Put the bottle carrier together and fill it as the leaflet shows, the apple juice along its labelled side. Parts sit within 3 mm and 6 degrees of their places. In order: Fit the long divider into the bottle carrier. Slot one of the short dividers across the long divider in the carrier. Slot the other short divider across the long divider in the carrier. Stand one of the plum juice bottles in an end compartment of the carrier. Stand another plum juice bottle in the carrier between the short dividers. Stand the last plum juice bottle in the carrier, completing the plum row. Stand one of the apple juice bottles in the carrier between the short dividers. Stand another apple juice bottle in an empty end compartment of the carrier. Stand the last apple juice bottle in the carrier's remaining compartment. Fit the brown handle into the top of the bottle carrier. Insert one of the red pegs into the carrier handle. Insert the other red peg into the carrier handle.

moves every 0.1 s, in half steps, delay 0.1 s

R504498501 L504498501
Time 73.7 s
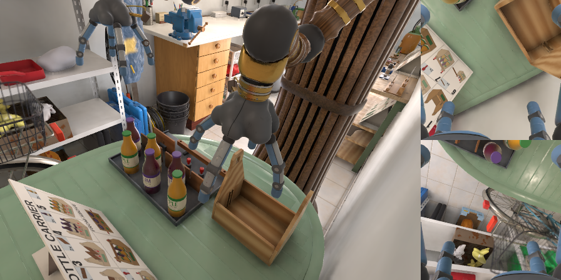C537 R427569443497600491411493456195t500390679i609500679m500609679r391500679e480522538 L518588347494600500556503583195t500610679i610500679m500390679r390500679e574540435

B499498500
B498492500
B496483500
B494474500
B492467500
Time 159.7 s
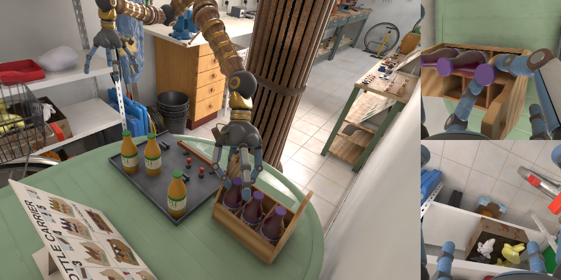C537 R393609518497600491411493456195t500390679i609500679m500609679r391500679e446561613 L528623366502582443400499495028t500524678i615500677m501476678r385500677e494513490

Lt500506500i518500491m499492500r482500491
Lt500505501i520500489m499494501r480500489
Li519500488r484500490
Li513500490r487500490
L504488499t500501500i510500492r490500492
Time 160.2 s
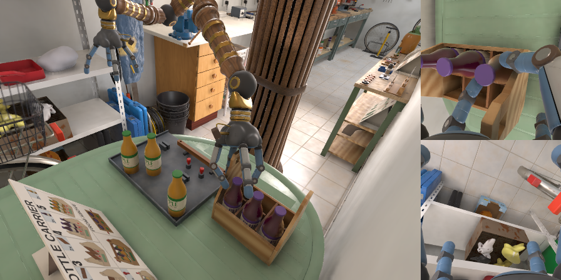C537 R393609518497600491411493456195t500390679i609500679m500609679r391500679e446561613 L528623366502582443400499495041t500530679i639500663m500469679r362500664e494513491

L504476499i506500495r492500494
L500468500500502500500
L496464499500504500500i501500499
L484466497500514500500
L472474495500522500500r498500498
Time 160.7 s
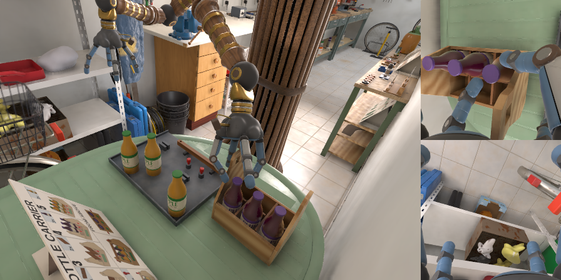C537 R393609518497600491411493456195t500390679i609500679m500609679r391500679e446561613 L526615365499582442400499501042t500531679i645500658m500469679r356500659e493509492

L462482496500528500500
L452484496500532500500e503516507
L448488497500534500500
L448490497500534500500
L447494503500534502500
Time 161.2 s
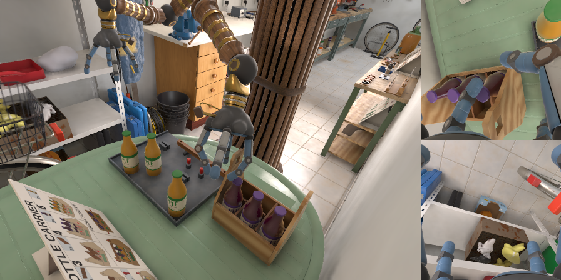C537 R393609518497600491411493456195t500390679i609500679m500609679r391500679e446561613 L511611365483582445405501530042t500531679i646500658m500469679r356500659e494514495

L442496509500534502500
L439500512500536502500
L439504516502534502500
L445508515502530502500
L449508512500528502500
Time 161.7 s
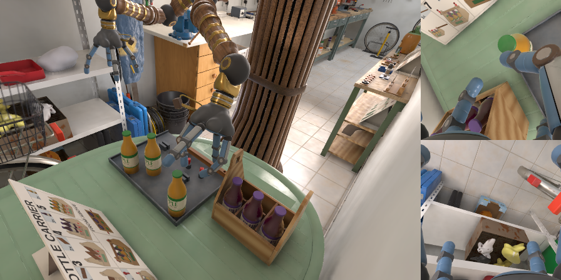C537 R393609518497600491411493456195t500390679i609500679m500609679r391500679e446561613 L493611369467582454419500559042t500531679i646500658m500469679r356500659e496521498

L464508508500520502500e503510492
L481506505500512502500
L493502503500506500500
hold
hold
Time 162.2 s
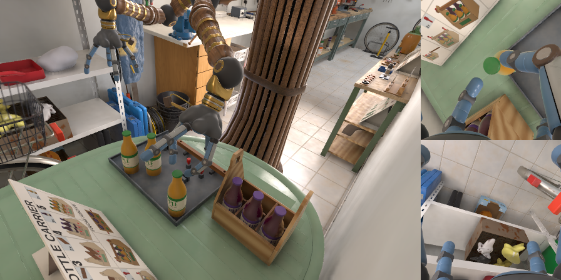C537 R393609518497600491411493456195t500390679i609500679m500609679r391500679e446561613 L487613371462582458426500567042t500531679i646500658m500469679r356500659e496522498

hold
hold
L499510494500500502500
L496522489
L496528489
L497530493
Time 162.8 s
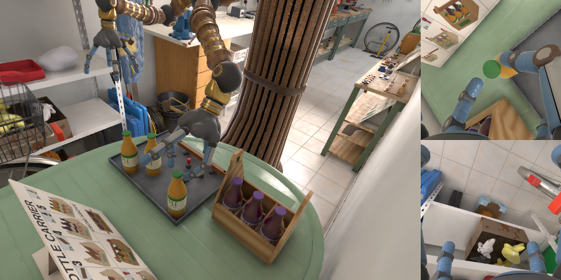C537 R393609518497600491411493456195t500390679i609500679m500609679r391500679e446561613 L486617369461582458426500567042t500531679i646500658m500469679r356500659e497525496

L500528498
L502522500
L504512501
hold
hold
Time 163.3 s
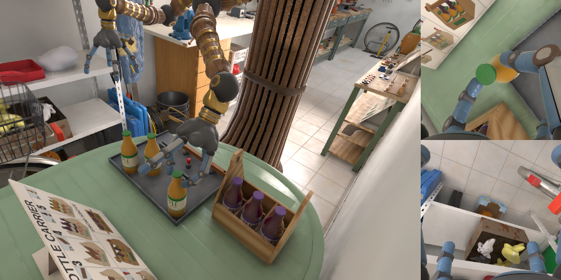C537 R393609518497600491411493456195t500390679i609500679m500609679r391500679e446561613 L486622369461582458426500567042t500531679i646500658m500469679r356500659e498528495

Lt500498500m500503499r498500498
Lt500492500m500509499
Lt500489500m500512500
Lt500488500m500512500
Lt500498499m500503499
Lt500492494i496500503m500513491r500500499
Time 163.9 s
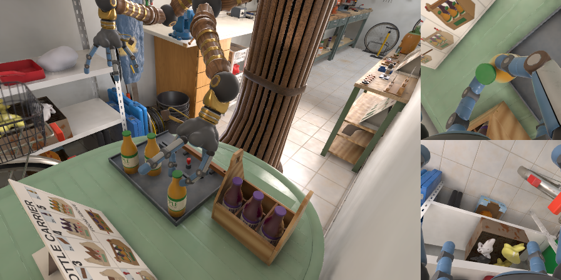C537 R393609518497600491411493456195t500390679i609500679m500609679r391500679e446561613 L486622369461582457426500567025t500522680i646500658m500477680r357500660e498528495

Lt500484489i493500506m500525483r503500503
Lt500479487i492500506m500530480r507500505
Lt500480488i492500506m500528482r507500505
L504492501i492500506m500528482r508500506
L504484501i492500505r508500505
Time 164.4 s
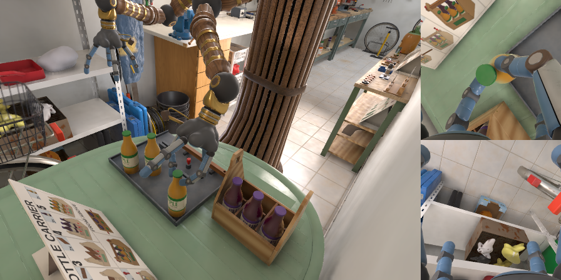C537 R393609518497600491411493456195t500390679i609500679m500609679r391500679e446561613 L486622368461582458426500567023t500521678i635500666m499479678r366500667e498528495

L506470499i492500505m502528482r508500505
L513458496500498500500i492500505
L523438496500496500500i492500505m504528482r507500504e487462494
L532422493500494502500i491500505r507500504
L540414490500490502500i492500504
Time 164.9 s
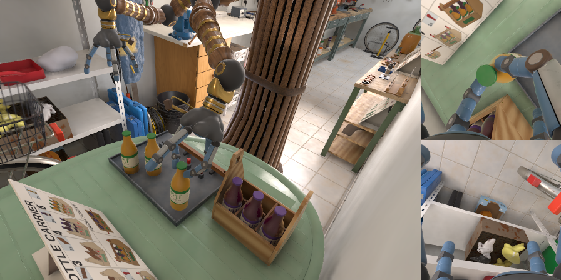C537 R393609518497600491411493456195t500390679i609500679m500609679r391500679e446561613 L490609367462581456424500565022t500521678i622500674m498479677r377500674e496521496

L549410488502488500500
L553406487502488500500i496500502r502500501e487444484
L559410486500488500500e489444480
L566414483500488500500e492450474
L572422480500488498500e495458469
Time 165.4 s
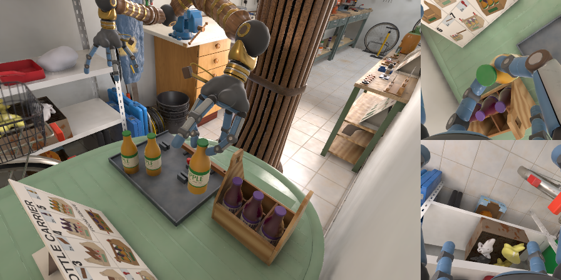C537 R393609518497600491411493456195t500390679i609500679m500609679r391500679e446561613 L505585363467581452417499556022t500521678i616500677m498479677r380500676e492506492

L582432483500490498500e497466467
L589444490500490500500e502476462
L595462504500490500500m504528482r501500500e503486468
L599478514500490500500e505498472
L595498528500490500500t499480488r502500500e505510481
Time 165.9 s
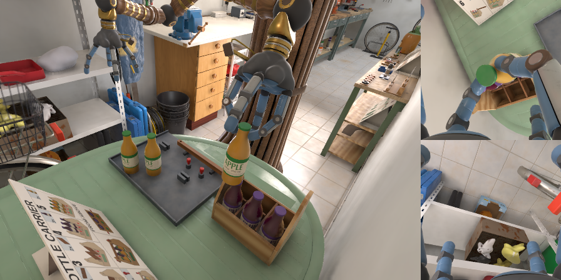C537 R393609518497600491411493456195t500390679i609500679m500609679r391500679e446561613 L529572362472582449412500548022t500521678i616500677m499479677r382500676e493501484

L589520535500492500500m504528483r503500501e507524485
L578544531500492500500e508538487
L563562523502492500500
L551574509502492500500
L541578499500494500500
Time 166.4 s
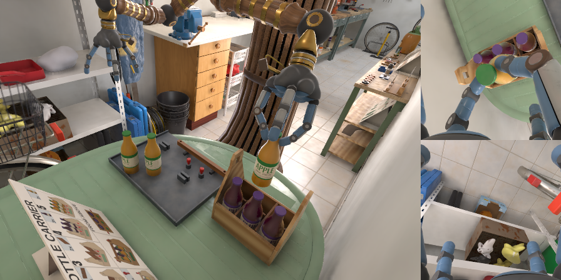C537 R393609518497600491411493456195t500390679i609500679m500609679r391500679e446561613 L548586369476582448409499541022t500521678i616500677m500479678r384500677e495512479

L529568495500496498500
L521550495500496498500
L513530496
L508514499500498500500
L504502501m501528482
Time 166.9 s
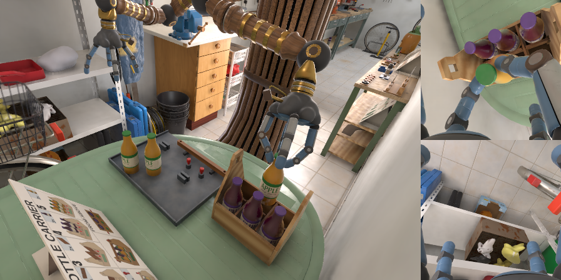C537 R393609518497600491411493456195t500390679i609500679m500609679r391500679e446561613 L553599367478582447408500538023t500521678i616500677m501479678r384500677e498521477

L504498501
hold
hold
L502500502e498494500
L502504502
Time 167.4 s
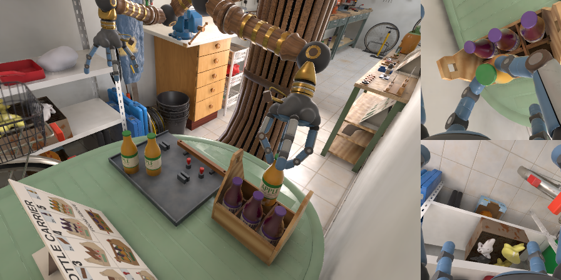C537 R393609518497600491411493456195t500390679i609500679m500609679r391500679e446561613 L553599367478582447408500538023t500521678i616500677m501479678r384500677e498520477

L499512504
L499518504
L502522502
L502526502
L502532502498500502500
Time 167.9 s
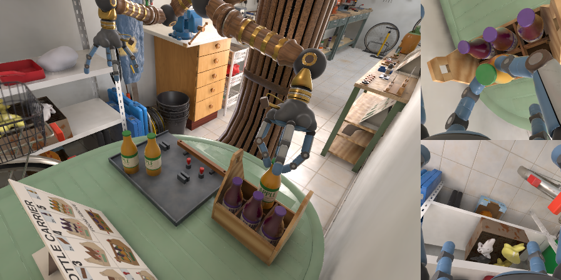C537 R393609518497600491411493456195t500390679i609500679m500609679r391500679e446561613 L552605367478582447408500538023t500521678i616500677m501479678r384500677e499524478

L502538502
L504542501
L504544501
L504540501e509516497
L502534500m500528482
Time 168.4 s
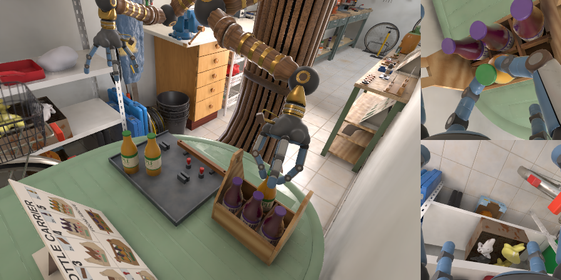C537 R393609518497600491411493456195t500390679i609500679m500609679r391500679e446561613 L552617367477582447408500538023t500521678i616500677m501479678r384500677e502531479

L504524501
L504514503
L504508503
L502504502
L504502501
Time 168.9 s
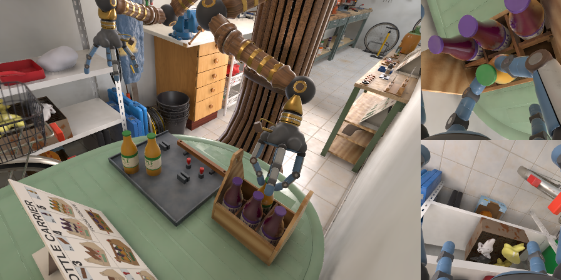C537 R393609518497600491411493456195t500390679i609500679m500609679r391500679e446561613 L553622368478582447408500538023t500521678i616500677m500479678r384500677e503533479

L504500499
L505500497
L505500497
hold
hold
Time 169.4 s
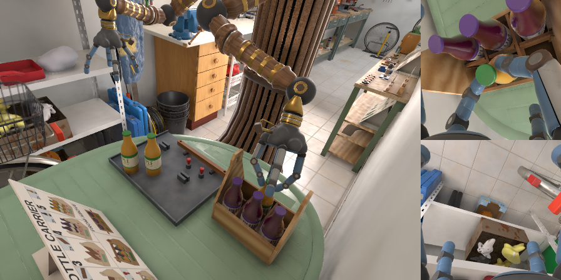C537 R393609518497600491411493456195t500390679i609500679m500609679r391500679e446561613 L553622367478581447408500538022t500521678i616500677m500479678r384500677e503534478

L502498500
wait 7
Lt500481489m502526484
Lt500491495m501513493
Lt500501500m500501500
Lm500499500
Lt500501500m500498500
Lt500501499m500498499
Lt500503499m500497499
Lt500507500i514500493m500494500r486500493
Li517500491m500494501r480500489
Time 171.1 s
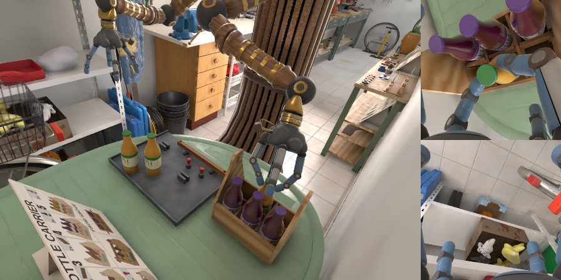C537 R393609518497600491411493456195t500390679i609500679m500609679r391500679e446561613 L553622367478581446408500538031t500526677i616500677m500475677r384500677e503533479

Lt500504501i521500487r477500486
Li517500488r484500489
L502494500r490500492
L504482499i507500494r494500495
L503472505i504500496
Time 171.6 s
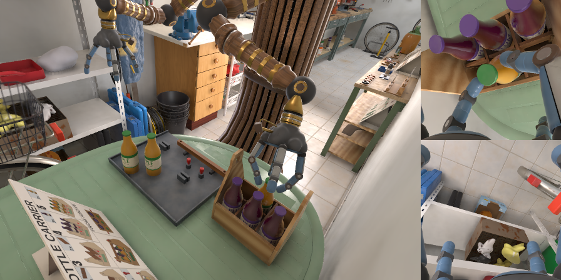C537 R393609518497600491411493456195t500390679i609500679m500609679r391500679e446561613 L553621367478581446408500538041t500531679i642500661m500470678r358500661e503533479

L502466512500502500500i504500496r496500496
L493466531500506500500i504500496m500499500r498500498
L483468554500510500500r498500498
L468474572500514500500r496500497
L452480581502518500500e481478578
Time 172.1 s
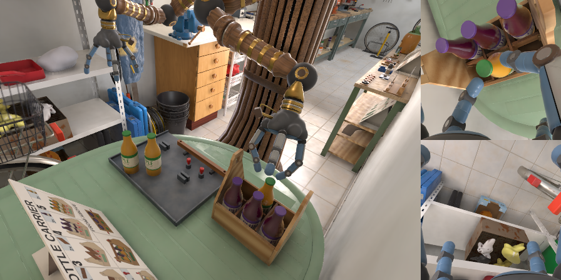C537 R393609518497600491411493456195t500390679i609500679m500609679r391500679e446561613 L550612376475581448410500543042t500531679i642500661m500470678r357500660e499529490

L435488576502518500500r498500498e482472582
L420492566502518500500e486470587
L412498554502518500500e491470580
L408502543500518500500e494470570
L405502537500518500500
